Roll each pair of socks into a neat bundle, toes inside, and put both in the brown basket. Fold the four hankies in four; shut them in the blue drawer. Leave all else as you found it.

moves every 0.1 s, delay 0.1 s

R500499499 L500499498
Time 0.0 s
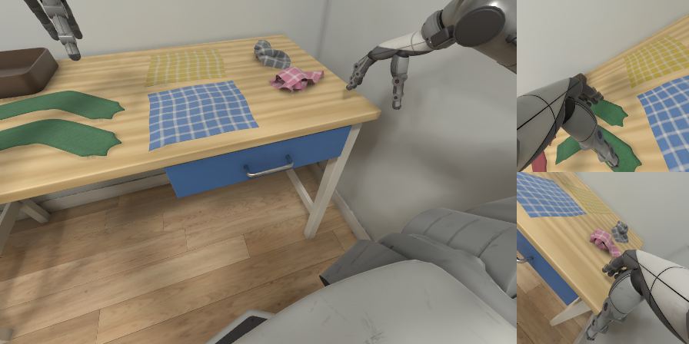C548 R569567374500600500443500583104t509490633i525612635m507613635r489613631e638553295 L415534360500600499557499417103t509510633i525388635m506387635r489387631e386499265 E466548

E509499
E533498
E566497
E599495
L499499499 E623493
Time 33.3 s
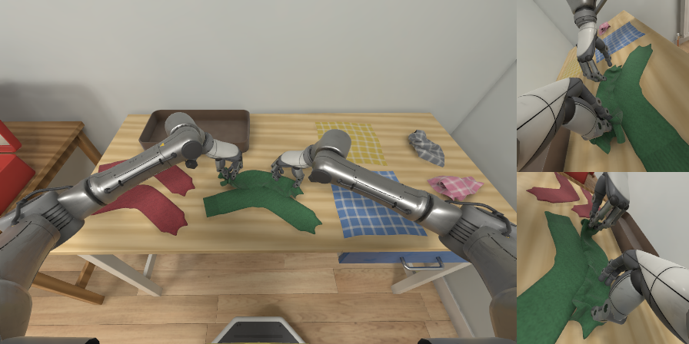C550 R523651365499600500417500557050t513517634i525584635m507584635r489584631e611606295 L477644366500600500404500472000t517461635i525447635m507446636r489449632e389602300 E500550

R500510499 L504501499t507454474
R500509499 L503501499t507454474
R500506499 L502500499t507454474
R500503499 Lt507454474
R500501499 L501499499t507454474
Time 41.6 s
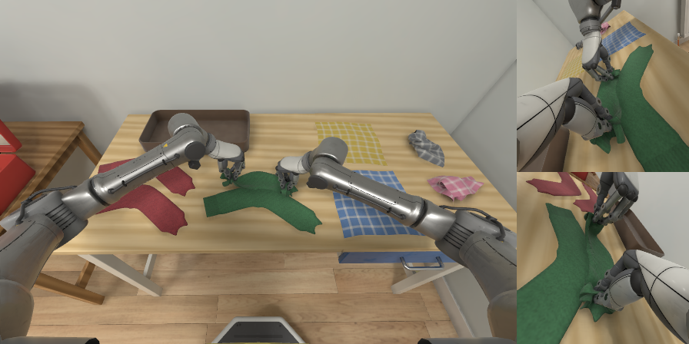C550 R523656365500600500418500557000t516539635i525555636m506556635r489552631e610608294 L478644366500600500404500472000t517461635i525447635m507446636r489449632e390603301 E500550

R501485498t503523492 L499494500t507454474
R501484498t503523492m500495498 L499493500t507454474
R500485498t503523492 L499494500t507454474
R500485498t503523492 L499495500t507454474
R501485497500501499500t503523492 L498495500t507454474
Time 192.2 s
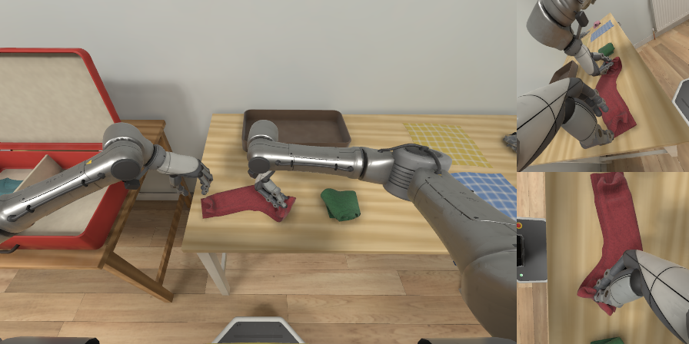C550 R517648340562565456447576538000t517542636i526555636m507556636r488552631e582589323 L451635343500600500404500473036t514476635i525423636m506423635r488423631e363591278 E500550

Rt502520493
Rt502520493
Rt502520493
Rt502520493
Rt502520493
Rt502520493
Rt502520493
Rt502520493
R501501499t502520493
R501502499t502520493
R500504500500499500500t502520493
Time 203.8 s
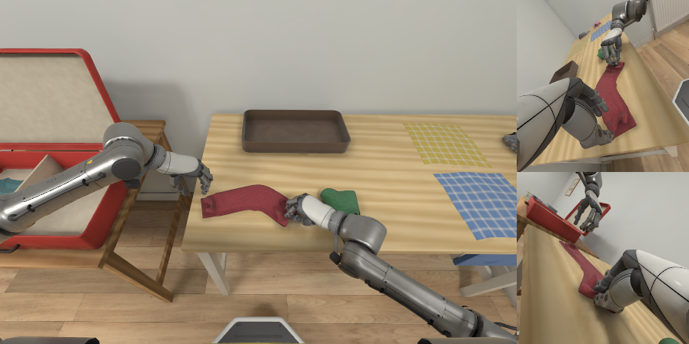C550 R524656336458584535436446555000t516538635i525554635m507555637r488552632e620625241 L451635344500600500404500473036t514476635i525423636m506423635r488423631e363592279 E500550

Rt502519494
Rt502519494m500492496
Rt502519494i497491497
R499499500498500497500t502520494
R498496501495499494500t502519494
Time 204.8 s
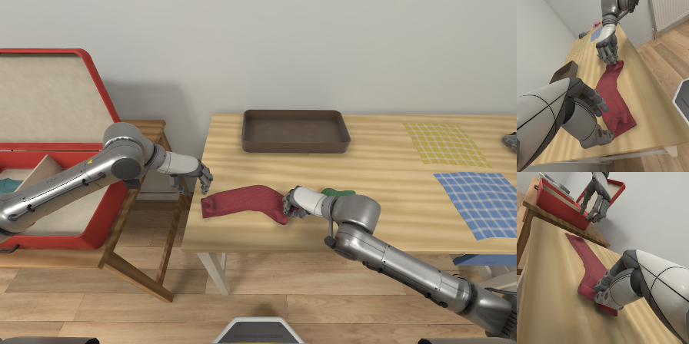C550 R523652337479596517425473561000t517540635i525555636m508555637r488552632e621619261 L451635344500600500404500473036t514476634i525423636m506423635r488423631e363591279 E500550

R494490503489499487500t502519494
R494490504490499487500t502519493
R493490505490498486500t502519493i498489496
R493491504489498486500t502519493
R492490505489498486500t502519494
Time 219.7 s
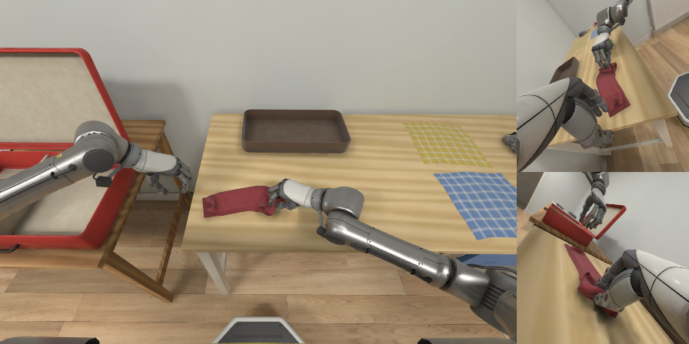C550 R512654346463590522421457545004t516538635i525559636m506559636r488552632e619617270 L436633344500600500404500473036t514476635i525423636m506423635r488423631e356584272 E500550

R495490502492497485500t502518494
R495489501491496485500t502518494
R494489501491496485500t502518494
R494490502492496485500t502518494
R493491502493496485500t502518494
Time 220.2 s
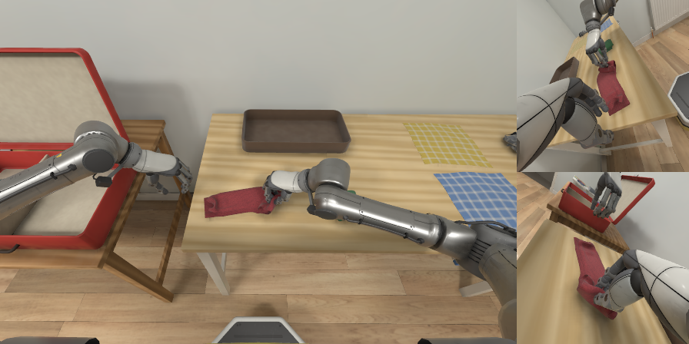C550 R510650346489599505411488543004t516538635i525558636m506558636r488551632e615606291 L436633344500600500404500473036t514476635i525423636m506423635r488423631e356584272 E500550

R492491502494496485500t502518494
R492491501494496485500t502518494
R491491501493496484500t502518494
R491492502494495484500t502518494
R491493502494495485500t502518494
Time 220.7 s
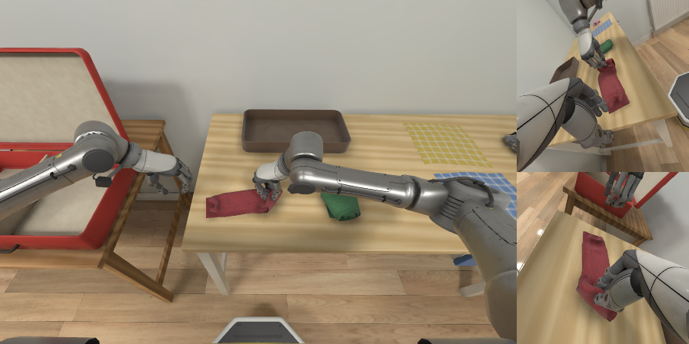C550 R507646347519598494409520536004t516538635i524558636m506558635r488551632e602595310 L437633344500600500404500473036t514476634i525423636m506423635r488423631e356584272 E500550

R490494501494496485500t502518494m500494498
R489496501494496484500t502518494
R489498502495495484500t502518494
R489499502496494485500t502519494
R489500501496494485500t502519494
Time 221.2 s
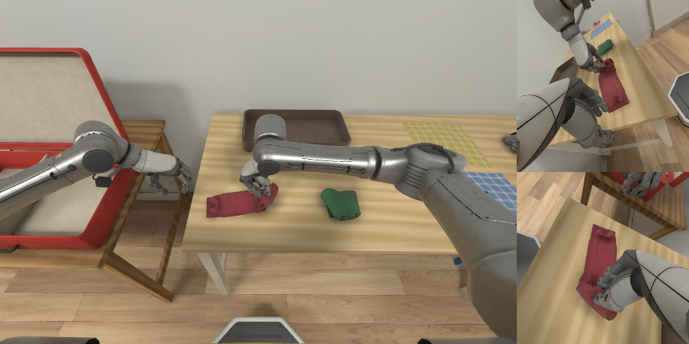C550 R502644348547587487416549524003t516538635i524557636m506557636r488551632e583586324 L437633344500600500404500473036t514476635i525423636m506423635r488423631e357584271 E500550

R489501500497493485500t502519494
R489502501497493485500t502519494
R490502501497494487500t502519494
R492502500498495490500t502519494
R495501500499497494500t502519493
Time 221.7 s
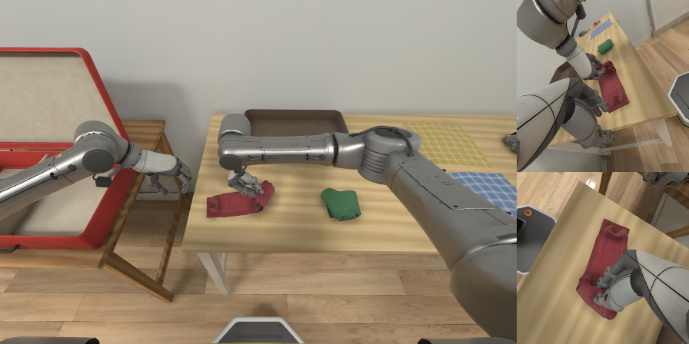C550 R498645349570571489430571511003t516538635i524557636m506557636r488551632e564581329 L437633343500600500404500473036t514476634i525423636m506423635r488423631e357584271 E500550

Rt502519493
Rt502519493
Rt502519494
Rt502519494
Rt502519494
Rt502519494m500494497
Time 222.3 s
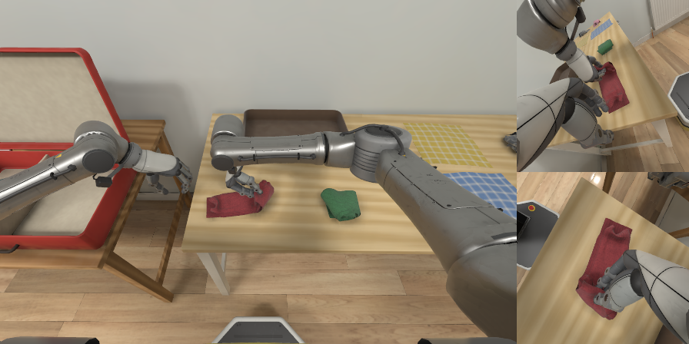C550 R497645349571570489431572511003t516538635i524557636m506557636r488551632e562581329 L437633343500600500404500473036t514476635i525423636m506423635r488423631e357584271 E500550

R500500499500499499500t502519494 L499499499
R500501498500498499500t502519494 L497499499
R499501498500498500500t502519494 L493499499
R498502499500497500500t502519494 L490499499
R496503499500496499500t502519493i499489496 L488499499
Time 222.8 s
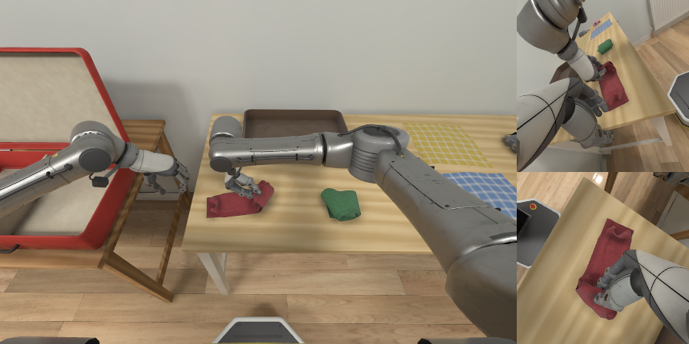C550 R496646349572569491432572508003t516538635i524557636m507557636r488551632e560581329 L434633344500600500404500473036t514476635i525423636m506423635r488423631e355582270 E500550

R496503499500496499500t502519493 L487499498499500500500
R495503500501496499500t502519493 L488499499
R494503500501496500500t502519494 L489498499
R493504500500496500500t502519494 L488498499
R493504500500496500500t502519494 L488499499
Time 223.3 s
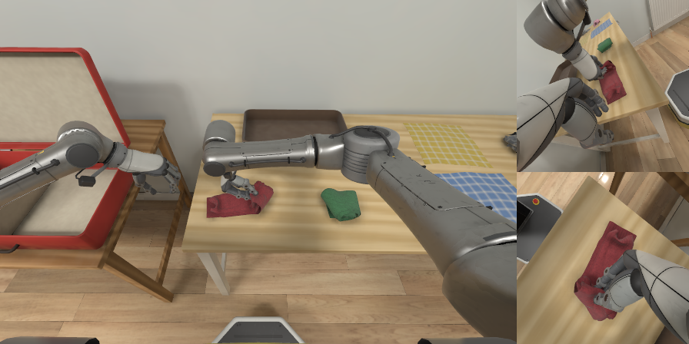C550 R492649350573568497432573503002t516538635i526556636m507557636r488551632e556582329 L427633343500600500404500473036t514476635i525423636m506423635r488423631e353579267 E500550

R492504500500495501500t502519494 L488500499
R492505500500495501500t502519494 L488499499
R492504500500495501500t502519494 L488498499
R492503500500495501500t502519494 L488499499
R494503500501495501500t502519494 L489500499
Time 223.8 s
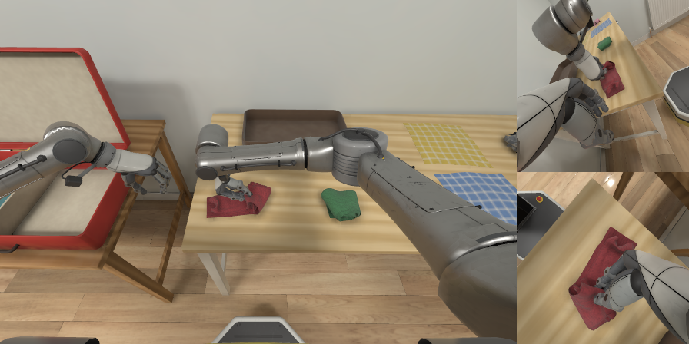C550 R488651351573569503431573497002t516538635i526556636m507557636r488551632e551582328 L419633344500600500404500473036t514476635i525423636m506423635r488423631e352576264 E500550

R496502500501496501500t502519494 L492499499
R498501499500498501500t502519494 L496498499
Rt502519494
Rt502519493 L501499499
Rt502519493
Rt502519493
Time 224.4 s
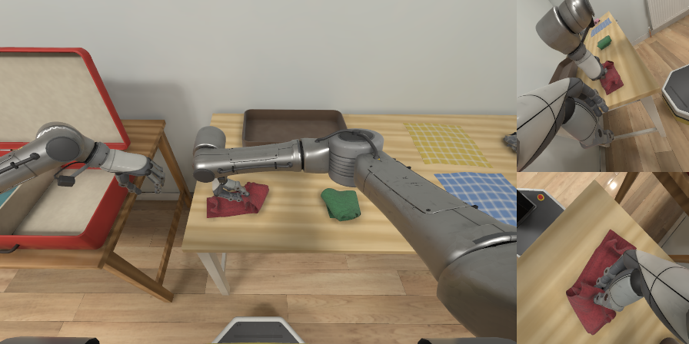C550 R486652351572569506431572495002t516538635i526556636m507557636r488551632e550583328 L417633344500600500404500473036t514476635i525423636m506423635r488423631e351575263 E500550

Rt502519494
Rt502519494
Rt502519494 L502499499
Rt502519494
Rt502519494
Rt502519494
Rt502519494
Rt502519493
Rt502519493
Rt502519494
Rt502519494
Rt502519494
Rt502519494
Rt502519494
Rt502519494r500500499
Rt501514495i497495497m499497498r500504500
Rt500504498i498503499m499504499r500509500
Rt500498499i499509500m500508500r500513500
Rt499496500i500508500m500507500r500512500
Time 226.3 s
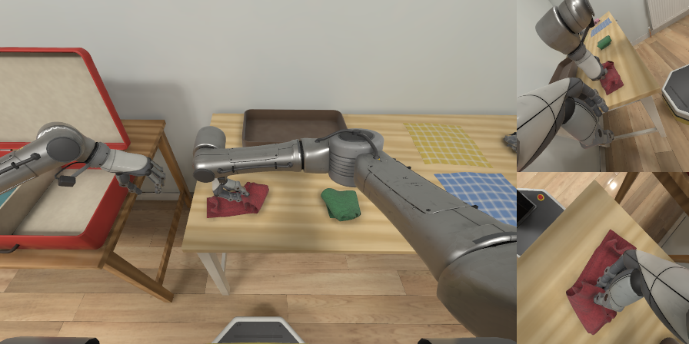C550 R486652351572569506431572495005t517539635i525560636m506560635r488557632e550583328 L417633344500600500404500473036t514476635i525423636m506423635r488423631e351575263 E500550

Rt499496500i500506500m500506500r500507500
Ri500502500m500502500
Rt500500499
Rt500501500i500499500m500499500
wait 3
R500499499
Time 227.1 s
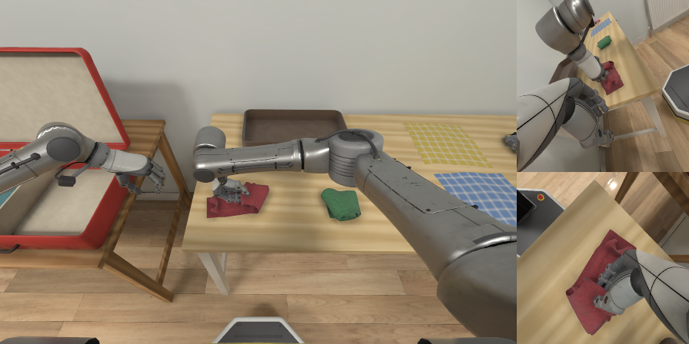C550 R486652351572569506431572495014t516536635i525566636m506566635r488566631e550583328 L417633344500600500404500473036t514476634i525423636m506423635r488423631e351575263 E500550

R499499499
R498498499500500501500
R497498499500500502500
R495498499500500502500
R494498498499500502500
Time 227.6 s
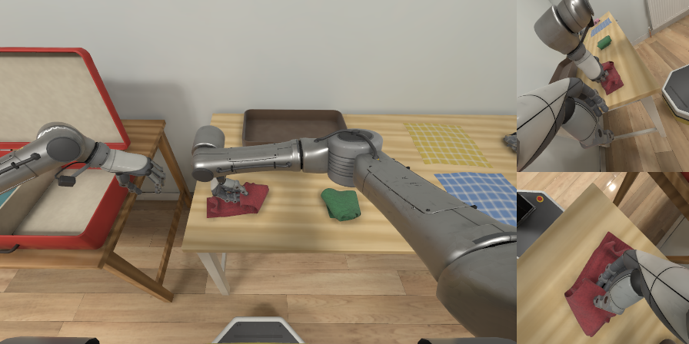C550 R484652351570571506429571494014t516536635i525566636m506566635r488566631e549583328 L417633344500600500404500473036t514476635i525423636m506423635r488423631e351575263 E500550

R494498498499500503500
R495498499500501503500
R496498499500501502500
R496498498500500502500
R497498498
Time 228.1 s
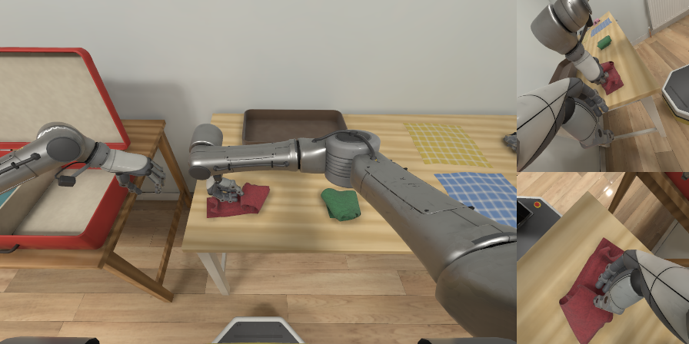C550 R481651351567574505426568494014t516536635i525566636m506566635r488566631e548583328 L417633344500600500404500473036t514476635i525423636m506423635r488423631e351575263 E500550

hold
hold
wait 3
R499493499500500503500t500498500i500502500m500502500r500502500
R498487499500500506500t499495500i500505500m500505500r500505500
R498481499499500510500t499492500i500508500m500508500r500508500
